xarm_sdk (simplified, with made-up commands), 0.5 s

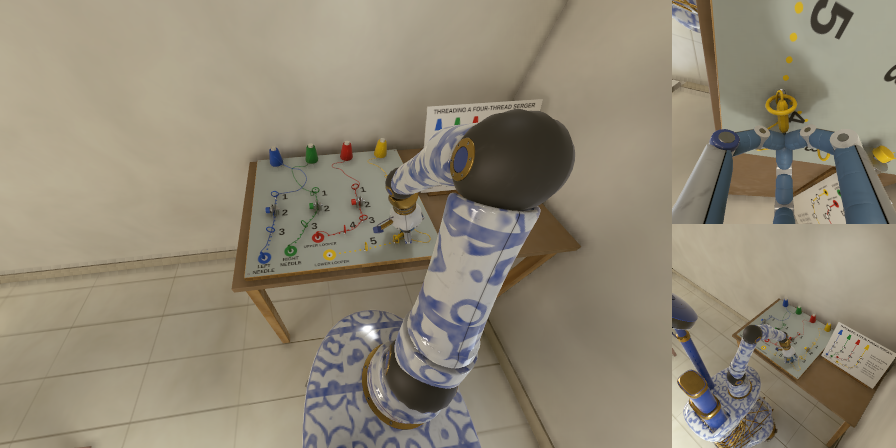R 447 -135 811, 11 -31 -94, 97 -17 17, 0, tips 0 -7 133, 7 5 133, -6 4 132. Base. Head -6 51. Camera 15 142 1427, 62 -7 -78, -11 -99 0
arm.set_servo_cartesian([446.7, -135.0, 811.2, 169.8, 16.6, 77.4])
arm.set_gripper_position(0)
arm.move_thumb(0.0, -6.5, 133.0)
arm.move_index(7.2, 4.5, 133.1)
arm.move_middle(-6.5, 4.1, 132.3)
base.move(0.0, 0.0, 0.0)
head.move(-6.5, 51.4)

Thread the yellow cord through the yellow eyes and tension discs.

arm.set_servo_cartesian([443.0, -123.7, 805.3, 171.7, 13.4, 79.7])
arm.move_thumb(0.0, -4.1, 130.8)
arm.move_index(3.3, 1.7, 130.1)
arm.move_middle(-3.0, 1.4, 129.8)
base.move(0.0, -0.1, 0.0)
head.move(-6.4, 51.4)
